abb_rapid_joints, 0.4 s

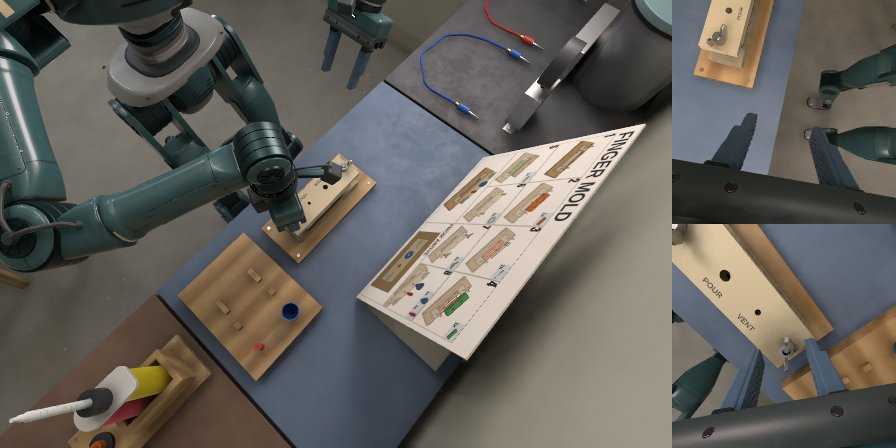R joints 64 36 -67 100 -109 100 0, 461 -154 98, 0 1 -100, 85 -53 -1, 44. L joints 81 58 -87 120 -79 64 -37, 375 120 150, -5 -49 -87, -100 10 0, 56. Torso joints 452. Base. Camera 674 -281 672, -22 26 -94, 80 59 -2
T_ROB_R: MoveAbsJ [63.9,36.3,-66.7,100.1,-108.9,99.5,-0.1], vmax, fine, tool0;
T_ROB_R: g_MoveTo 44.0;
T_ROB_L: MoveAbsJ [80.8,57.7,-86.6,120.5,-78.9,64.1,-37.3], vmax, fine, tool0;
T_ROB_L: g_MoveTo 56.4;
Set_torso [452.1];
Set_base [0.0,0.0,0.0];

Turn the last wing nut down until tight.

T_ROB_R: MoveAbsJ [64.3,36.0,-67.0,98.9,-108.6,99.9,-1.6], vmax, fine, tool0;
